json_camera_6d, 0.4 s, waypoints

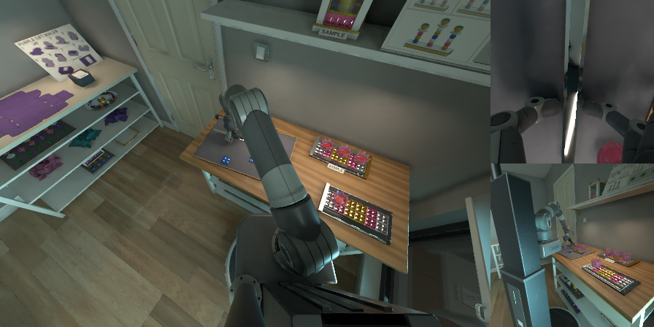R -76 -181 1060, 2 49 87, 37 -81 45, 30, tips 0 -28 158, 30 124 157, 0 25 160, -30 124 157. Camera 824, 0 -53 -85
{"arm": {"position": [-0.076, -0.181, 1.060], "rotation": [-0.928, -0.315, 0.197, 0.371, -0.814, 0.447], "gripper": 0.030, "thumb": [0.000, -0.028, 0.158], "index": [0.030, 0.124, 0.157], "middle": [0.000, 0.025, 0.160], "ring": [-0.030, 0.124, 0.157]}}

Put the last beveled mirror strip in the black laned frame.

{"arm": {"position": [-0.076, -0.181, 1.061], "rotation": [-0.929, -0.315, 0.196, 0.371, -0.814, 0.446], "gripper": 0.019, "thumb": [0.000, -0.023, 0.158], "index": [0.030, 0.124, 0.158], "middle": [0.000, 0.020, 0.160], "ring": [-0.030, 0.124, 0.158]}}
